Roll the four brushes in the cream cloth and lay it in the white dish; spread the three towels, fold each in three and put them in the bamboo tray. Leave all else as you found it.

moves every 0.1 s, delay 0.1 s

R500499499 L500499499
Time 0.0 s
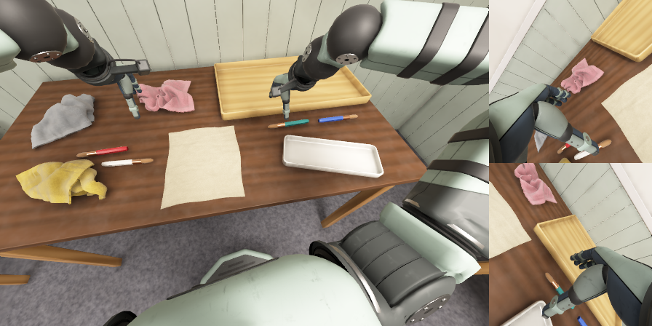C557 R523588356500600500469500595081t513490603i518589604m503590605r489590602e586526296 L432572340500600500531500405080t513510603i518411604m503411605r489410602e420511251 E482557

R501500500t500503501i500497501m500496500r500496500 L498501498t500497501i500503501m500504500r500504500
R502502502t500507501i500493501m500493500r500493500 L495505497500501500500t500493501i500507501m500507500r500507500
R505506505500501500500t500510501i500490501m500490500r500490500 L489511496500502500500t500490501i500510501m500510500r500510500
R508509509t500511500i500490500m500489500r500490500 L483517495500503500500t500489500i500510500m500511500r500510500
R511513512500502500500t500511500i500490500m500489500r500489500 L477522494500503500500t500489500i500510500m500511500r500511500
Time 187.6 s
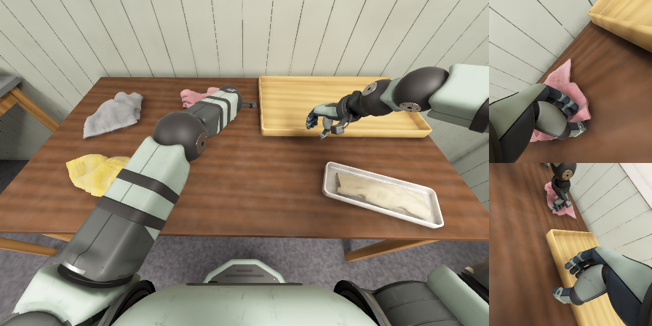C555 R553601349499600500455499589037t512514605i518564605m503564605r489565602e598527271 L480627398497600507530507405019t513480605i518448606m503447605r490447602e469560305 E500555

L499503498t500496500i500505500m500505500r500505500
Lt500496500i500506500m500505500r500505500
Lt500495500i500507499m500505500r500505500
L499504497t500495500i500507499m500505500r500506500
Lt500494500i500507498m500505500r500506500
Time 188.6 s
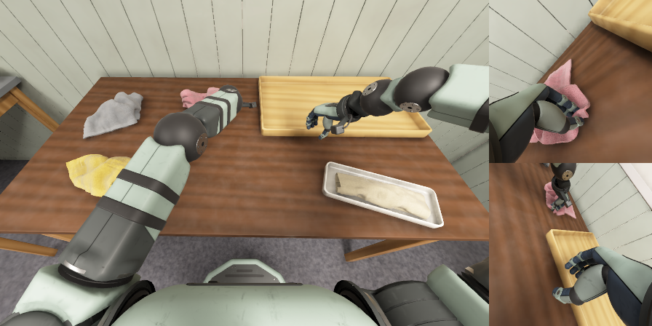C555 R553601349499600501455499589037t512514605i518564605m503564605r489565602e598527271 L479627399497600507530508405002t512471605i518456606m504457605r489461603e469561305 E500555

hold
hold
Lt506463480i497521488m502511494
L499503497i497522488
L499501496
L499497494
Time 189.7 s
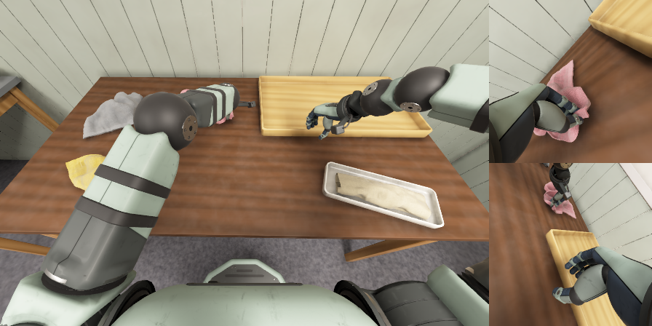C555 R553601349499600500455499589037t512514605i518564605m503564605r489565602e598527270 L479622392498600507526507404000t512469605i518457606m502458605r489461602e467549302 E500555

L493492472499509499500
L492493470499509499500
L491494469499508499500
L490496468499509500500
L489497470499509500500
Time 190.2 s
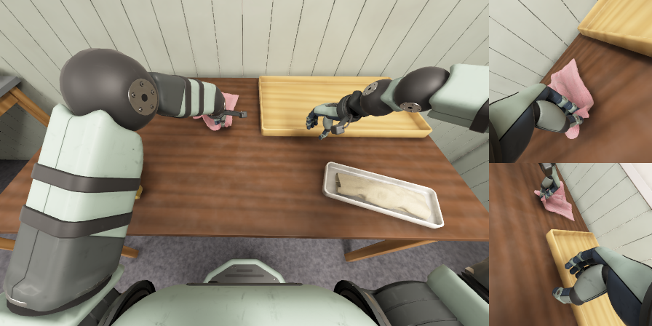C555 R553601349499600500455499589037t512514605i518564605m503564605r489565602e598527270 L475618376500600506508506400000t513469605i518457606m502458605r489462602e458529294 E500555

L489497472498509500500
L489498473498509500500
L488498473499509500500
L488498473499509500500
L488498473499509500500
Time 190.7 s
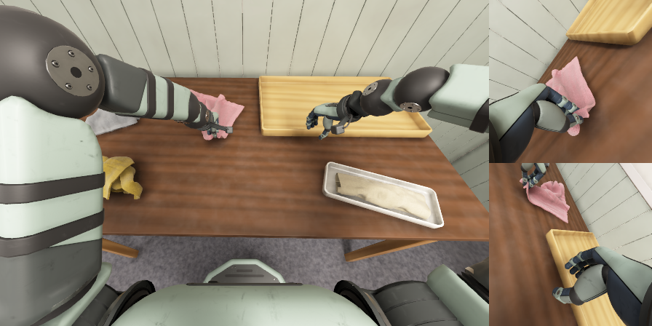C555 R553601349499600500455499589037t512514605i518564605m503564605r489565602e598527270 L470617363500600504493504400000t513469605i518457606m502458605r489462602e452522289 E500555

L487498474499509500500
L486498474499509500500
L486499473499509500500
L485499473499509500500
L485498474499509500500
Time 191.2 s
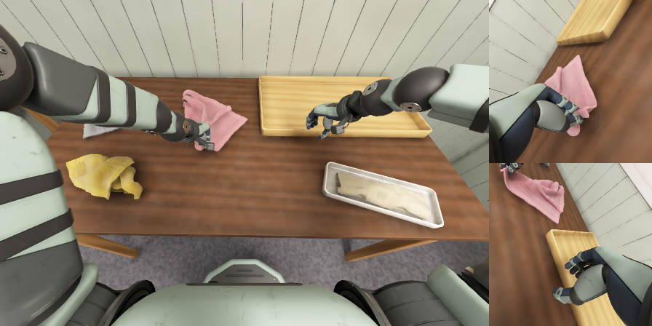C555 R553601349499600500455499589037t512514605i518564605m503564605r489565602e598527271 L464617349500600502476502403000t513469605i518457606m502459605r489462602e442516283 E500555

L485499474499509500500
L485499474499509500500
L484499474499509500500
L483499475499509500500
L482499475499509500500
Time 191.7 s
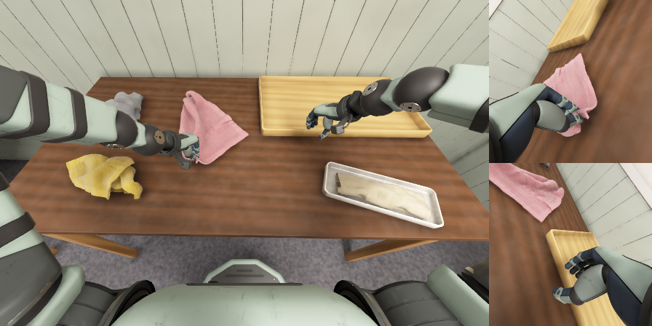C555 R553601349499600500455499589037t512514605i518564605m503564605r489565602e598527271 L456617336500600501460501408000t514468605i518457606m502459605r489462602e431512276 E500555

L482499475499509500500
L483499477499508501500
L485499481499507501500
L489500486499505500500
L494500491499503500500
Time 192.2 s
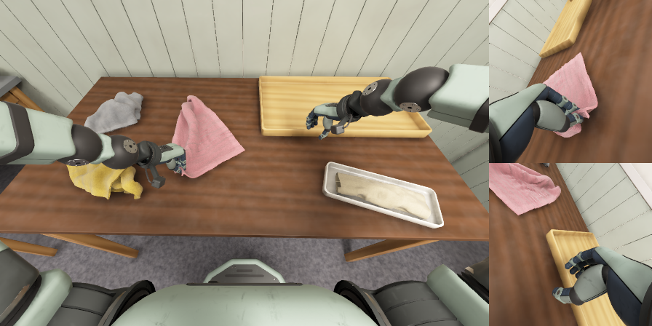C555 R553601349500600500455499589037t512514605i518564605m503564605r489565602e599527271 L448617324500600499447499415000t514468605i518457606m502459605r489462602e420511268 E500555

L497500496500501500500
L499499498
hold
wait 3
L500500500
hold
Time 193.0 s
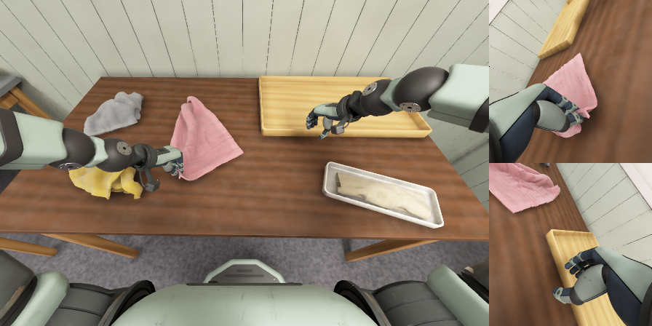C555 R553601349500600500455499589037t512514605i518564605m503564605r489565602e599527271 L447617323500600499446499416000t514468605i518457606m502459605r489462602e417511266 E500555

hold
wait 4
R496499499500498500500
R492499500500496500500
R486500500500492500500
R480500501500489500500
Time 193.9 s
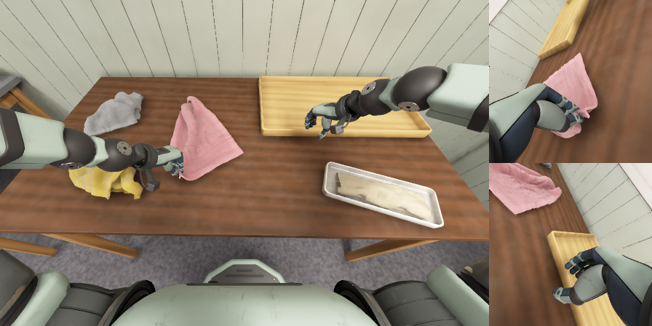C555 R551601350500600500452499588037t512514605i518564605m503564605r489565602e598527272 L447617323500600499446499416000t514468605i518457606m502459605r489462602e417511267 E500555

R475501501501486501500
R472502502501485501500
R471503502501484501500
R471502501501484501500
R471503501501484501500
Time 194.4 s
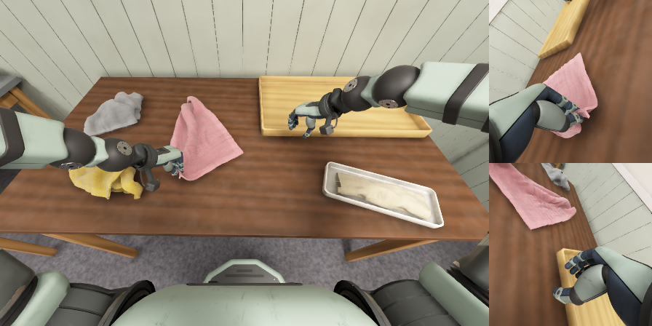C555 R539602351498600501432498574037t512514605i518564605m503564605r489565602e593528278 L447617323500600499446499416000t514468605i518457606m502459605r489462602e417511266 E500555

R472504501501484501500
R472505501500483501500
R473506501500484501500
R473506501501484501500
R474506501501484501500e485511518
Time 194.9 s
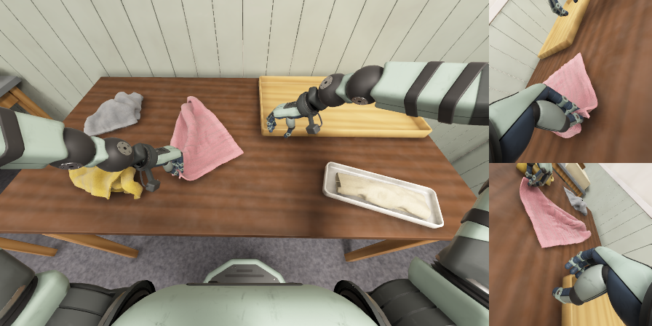C555 R524604352497600501414497550037t512514605i518564605m503564605r489565602e585530286 L447617323500600499446499416000t514468605i518457606m502459605r489462602e417511266 E500555

R474506501501484501500
R474507500501484501500
R474507500501484501500
R475508500500484501500
R475510500500484500500
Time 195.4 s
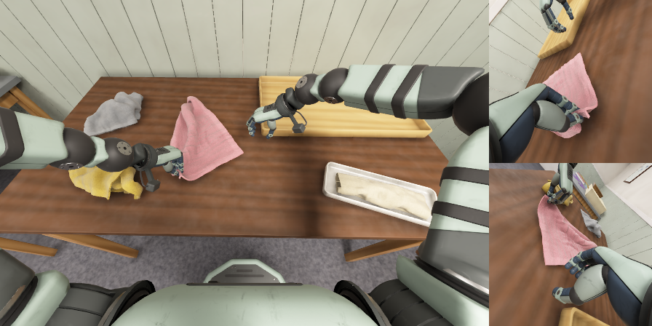C555 R510608353495600501403495523037t512514605i518564605m503564605r489565602e576535295 L447617323500600499446499416000t514468605i518457606m502459605r489462602e417511266 E500555

R475512500500484500500
R475514500501484500500
R477515500500484500500
R479514500500486500500
R482512500500488500500
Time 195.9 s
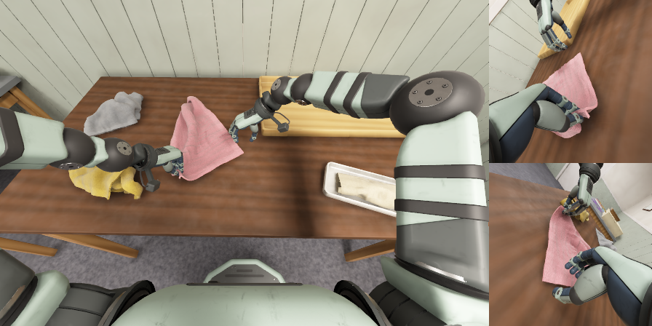C555 R497615353495600499400495493037t512514605i518564605m503564605r489565602e563542303 L447617323500600499446499416000t514468605i518457606m502459605r489462602e418511266 E500555

R488509499501491500500
R493505499501494501500
R498502499
hold
hold
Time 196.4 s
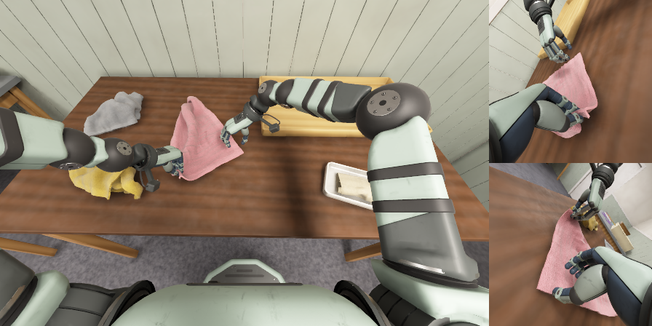C555 R491619353494600499403494479037t512514605i518564605m503564605r489565602e555548306 L447617323500600499446499416000t514468605i518457606m502459605r489462602e418511266 E500555

hold
hold
hold
R502499499
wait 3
R500504499
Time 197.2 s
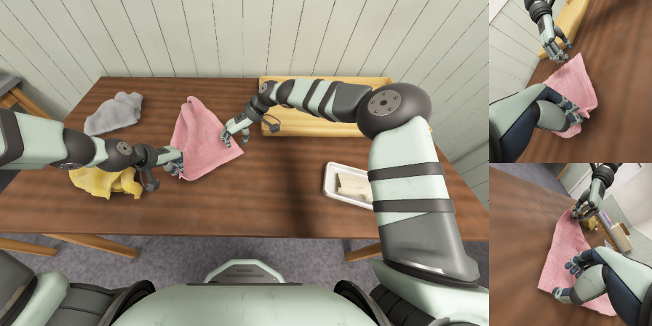C555 R491619353494600499402494479037t512514605i518564605m503564605r489565602e556547306 L447617323500600499446499416000t514468605i518457606m502459605r489462602e418511266 E500555

R500509498500500499500
R500512498
R500511499
R500511499
R500510499
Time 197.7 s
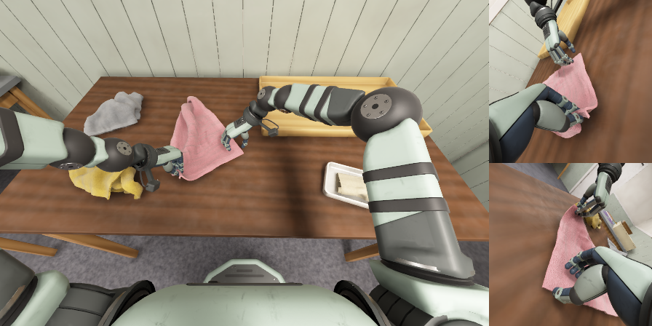C555 R491624353495600499402495479037t512514605i518564605m503564605r489565602e555550306 L447617323500600499446499416000t514468605i518457606m502459605r489462602e418511266 E500555

R500507499
R500502499
hold
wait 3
R501500499
R501502499
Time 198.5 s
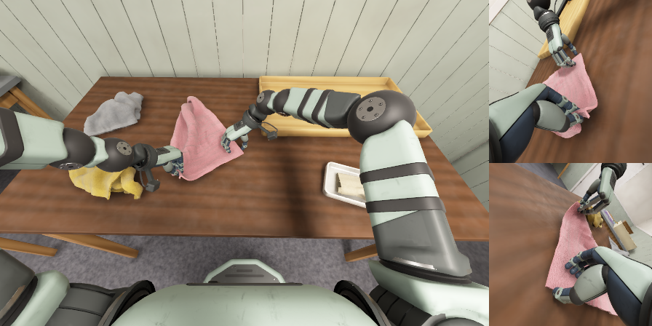C555 R490627353495600499402495479037t512514605i518564605m503564605r489565602e554551307 L447617323500600499446499416000t514468605i518457606m502459605r489462602e418511266 E500555

R501503499
R500502499
R500502498
R500503498
R501503499
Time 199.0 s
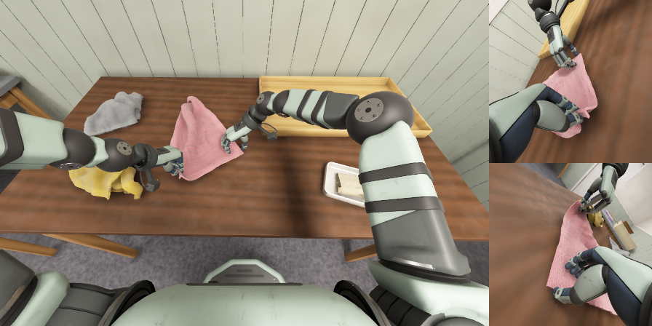C555 R490628353495600499402495479037t513514604i518564605m503564605r489565602e554552307 L447617323500600499446499416000t514468605i518457606m502459605r489462602e418511266 E500555

R501503499
hold
Rm501500500
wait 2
Ri499501500
R500503498t500503500i500497500m500497500r500496500
R499503498t500504500i500495500m500495500r500495500
R498503498r500494500
R497503498t500504500i500495500m500495500r500494500
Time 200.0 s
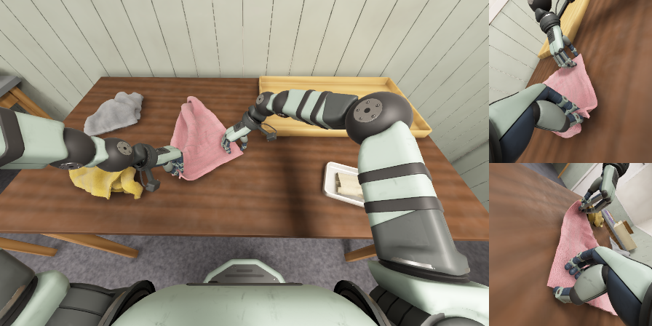C555 R490628353495600499402495479032t513516604i518561605m504561605r489561602e554552308 L447617323500600499446499416000t514468605i518457606m502459605r489462602e418511267 E500555

R497502498t500504500i500495500m500495500r500494500
R498502498t500504500i500495500m499496500r500494500
R498503498t500504500i500495500m499496500r500494500
Rt500504500i500495500m500496500r500494500
Rt500504500i500495500m500496500r500494500
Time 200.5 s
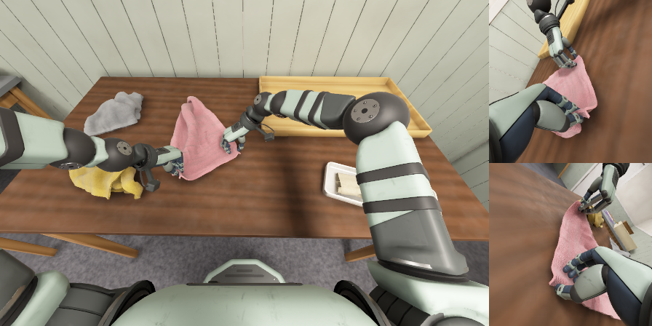C555 R488628353495600499402495479021t512521604i518554605m503554605r489552603e553552308 L447617323500600499446499416000t514468605i518457606m502459605r489462602e418511266 E500555

Rt500504500i500494500m500496500r500494500
Rt500504500i500494500m500495500r500494499
Rt500504500i500493499m500495500r500494499
Rt500505500i500493499m500495500r500494500
Rt500505500i500493499m500495500r500495500
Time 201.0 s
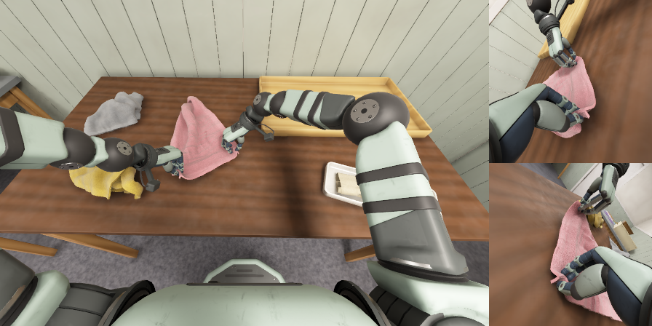C555 R488628353495600499402495478009t512526604i518547606m503548605r489543602e553553308 L448617323500600499446499416000t514468605i518457606m502459605r489462602e418511267 E500555

Rt500505500m500495500r500496500
R503503499t500506500i500494499m500495500
Rt500507499i500497499m500494499
Rt500502499i499499499m500493499
R502503499t501512497i499493498m501495498
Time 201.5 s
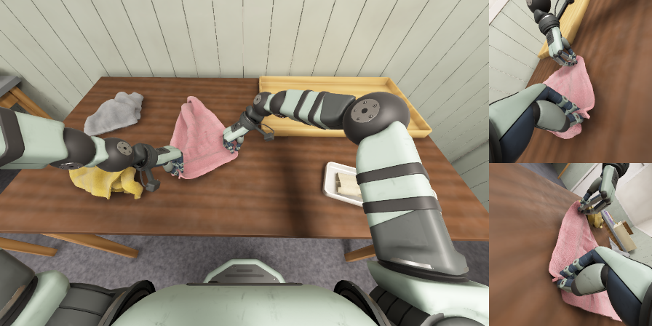C555 R488628353495600499403495478003t512528606i518543606m503543606r489538602e553552308 L448617323500600499446499416000t514468605i518457606m502459605r489462602e418511267 E500555

Rt503526490i498487494m501492496
Rt505537482i498480490m501490494
Rt505538479i496478489m501488493
Rt505538479
Ri497478488
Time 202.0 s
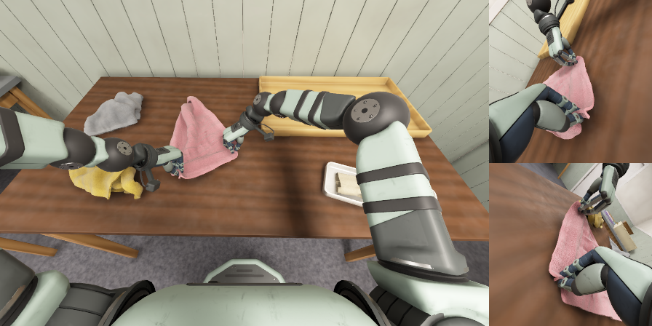C555 R488628353495600499402495478000t512530605i518542606m502543606r489538602e553552308 L447617323500600499446499416000t514468605i518457606m502459605r489462602e418511267 E500555

hold
hold
R502499499e499500501 L501495499e498497501
R502492499e499492501 L500488499e498490501
R501482499m501487493e499484501 L500480499e500482501
R501474499e499479500 L500474499e502477499
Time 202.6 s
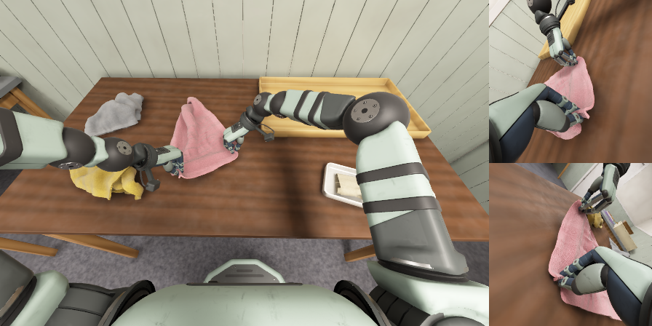C555 R488629353495600499402495479000t512531605i518543606m504544606r489538602e553552307 L448617323500600499446499416000t514468605i518457606m502459605r489462602e417511266 E500555

R502472499e500478500 L501472498e502476498
R502474499e499479500 L501474498e501478499
R501478499e499481501 L501479499e500480502
R501480499e498482501 L500480500e500481503
R501480499e499482501 L500479499e500480503
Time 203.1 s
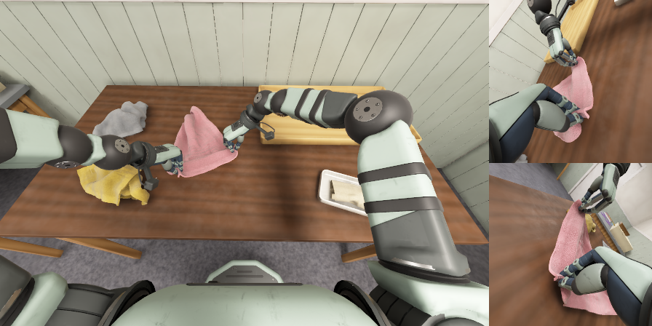C555 R488627353495600499402495479000t511531605i518543606m502544606r489538602e553551307 L448615323500600499446499416000t514468605i518457606m502459605r489462602e417510265 E500555

R501479499e499482501 L500479499e500479503
R501480499e498483501 L500480498e500481505
R501486499e498486502 L501486499e499484508
L501494499
hold
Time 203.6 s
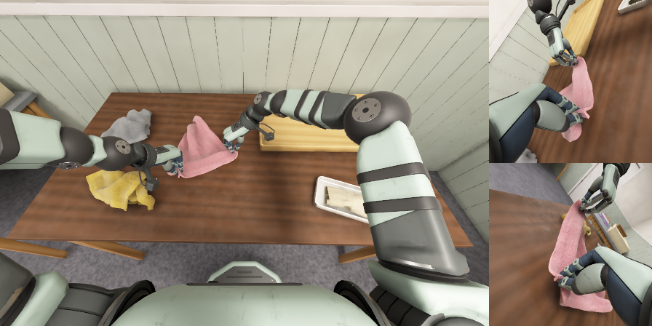C555 R488628353495600499402495479000t511531605i518543606m502544606r489538602e553552307 L448616323500600499446499416000t514468605i518457606m502459605r489462602e417511266 E500555

hold
hold
hold
hold
hold
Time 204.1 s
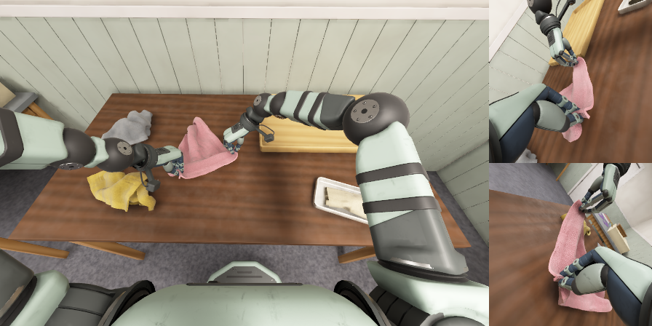C555 R488629352495600499402495479000t511531605i518543606m502544606r489538602e553553307 L448617323500600499446499416000t514468605i518457606m502459605r489462602e417512266 E500555

B499504500
R501499499 B498516499
B497531498
B496543497
B495549497
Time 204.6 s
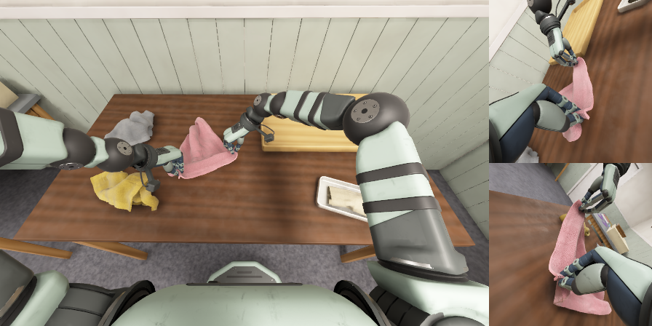C555 R487629352494600499402494479000t511531605i518543606m502544606r489538602e547553307 L446617323499600499446499416000t514468605i518457606m502459605r489462602e412512266 E500555

B495548497
B496541498
B497527498
hold
hold
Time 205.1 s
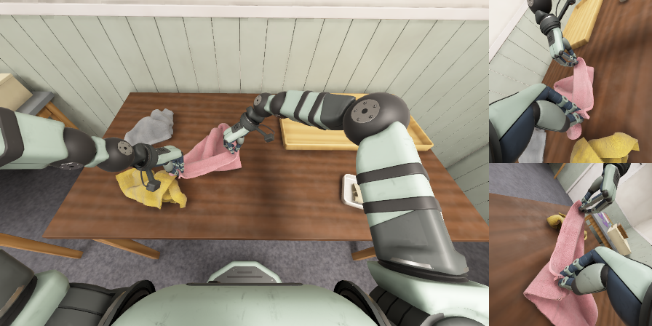C555 R489629353496600499402496479000t511531605i518543606m502543606r489538602e556553308 L449617323501600499446500416000t514468605i518457606m502459605r489462602e420511266 E500555

hold
hold
hold
hold
hold
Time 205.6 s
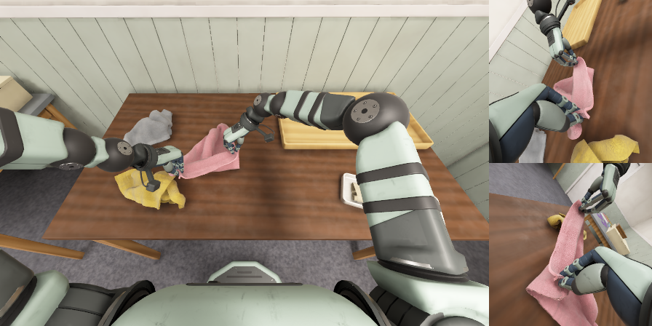C555 R488629352495600499402495479000t511531605i518543606m502543606r489538602e552553307 L447617323500600499446499416000t514468605i518457606m502459605r489462602e416512266 E500555

hold
hold
hold
hold
hold
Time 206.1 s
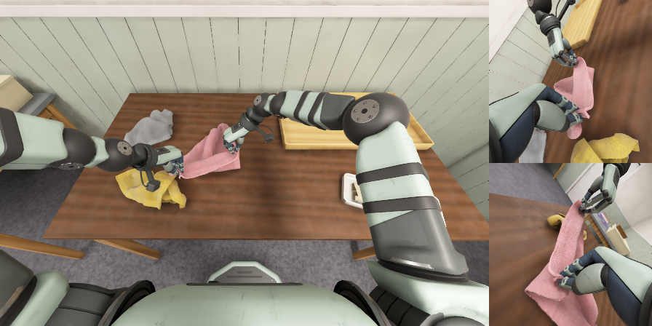C555 R488629353495600499402495479000t511531605i518543606m502543606r489538602e553553307 L448617323500600499446499416000t514468605i518457606m502459605r489462602e417511266 E500555

R503497499501501501500 L501498501501501500500
R507494500501503502500 L503496505502502499500
R513489501502505503500 L505493511504505498500
R518484502504507504500 L507490516506507498500
R522479504505509506500 L508488522508509498500
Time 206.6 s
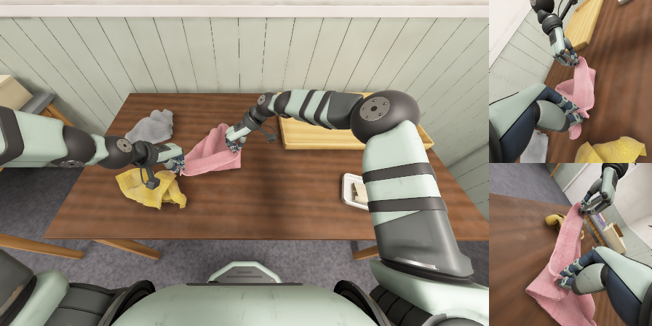C555 R491627353493600500402493482000t511531605i518543606m502543606r489538602e557551307 L448616326502600502443503418000t514468605i518457606m502459605r489462602e416512266 E500555

R523477504505510507500 L510486524509510497500
R523476505505511507500 L510484526509510496500
R521476505505510507500 L510484526508510496500
R520474506505510507500 L510483526509510497500
R519474507505511507500 L510482525509510497500
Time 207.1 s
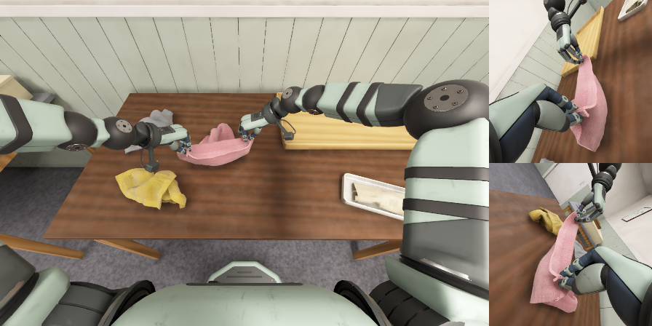C555 R501615356482598512402482499000t511531605i518543606m502543606r489538602e573543301 L453608340509598516430517431000t514468605i518457606m502459605r489462602e413516270 E500555

R517474507505511507500 L511481525509510496500
R516474507505510507500 L510481524509510496500
R514473508505510507500 L510480524509510496500
R513473508505511507500 L510479524510511497500
R512473508505511507500 L509479523510510497500
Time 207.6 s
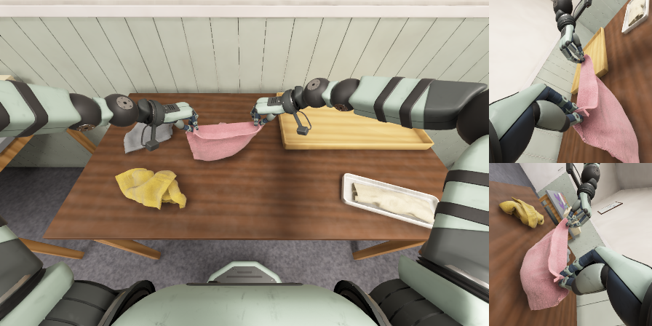C555 R509602361473593525406469515000t511532605i518543606m502543606r489538602e584539293 L459599354519594529420532449000t514468605i518457606m502460605r489462602e411521276 E500555

R512473509506510507500 L509478522509510496500
R510472509506508506500e512501492 L508478522509509496500
R509472509506506506500 L508478522509508496500
R509471511508503506500 L508476521509506496500
R509471513509500505500 L508475520509503495500
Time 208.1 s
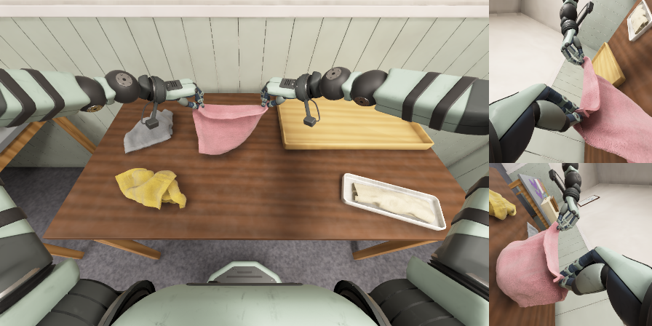C555 R515587367467586539414456526000t511532605i518543606m502543606r489538602e592538287 L463587367531587539416544469000t514467605i518456606m502460605r489462602e410527282 E500555

R508471513509498504500 L507473519509502495500
R508471515509498505500 L506472519509502495500
R507471517509498505500 L506471519509502495500
R507471518508498505500 L506471519509502495500
R506470519508498505500 L505469518509502495500
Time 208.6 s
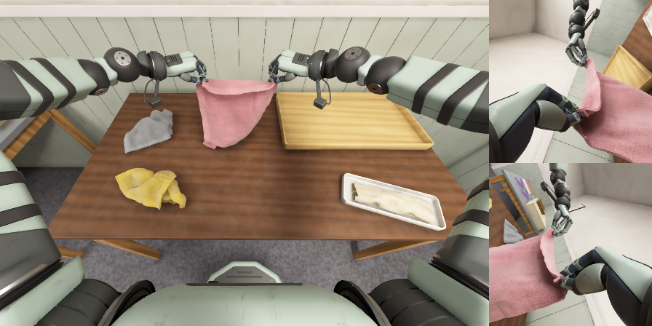C555 R519572376459576551418445517000t511532605i518543606m502543606r489538602e593539287 L467573378540576551418555481000t514467604i518456606m502460605r489462602e412532288 E500555

R505469520509498505500 L505468518509502495500
R504469520509498504500 L504467518509502495500
R505470521509498504500 L503467517509502495500
R504472519508498504500 L502469514508502496500
R503476517507499504500 L502473511507501496500
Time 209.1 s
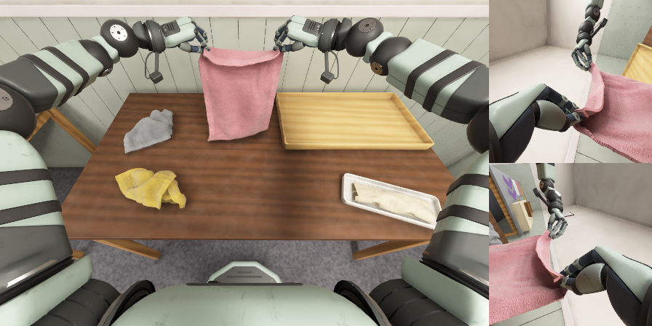C555 R521556388451564560423437505000t511532605i518543606m502543606r489538602e588542293 L470556389548564560423564494000t514467604i518456606m502460605r489462602e415539294 E500555

R502482511505499503500 L502480507506501497500
R501488505503499502500 L501487503
R500494501 L500494500502500499500
hold
hold
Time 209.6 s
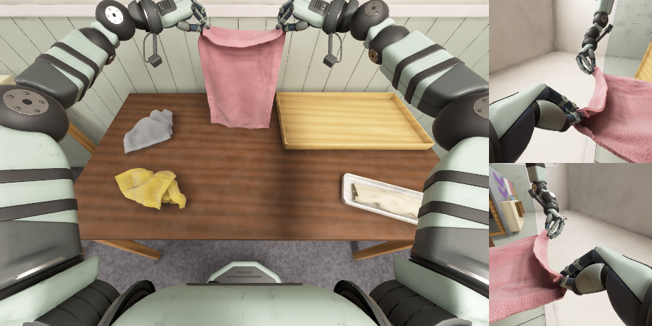C555 R522548394447557563426433498000t511532605i518543606m502543606r489538602e582546297 L470546393551557564426567500000t514467604i518456606m502460605r489462602e419544298 E500555

hold
hold
R500499498
R499499498 L501500496
hold
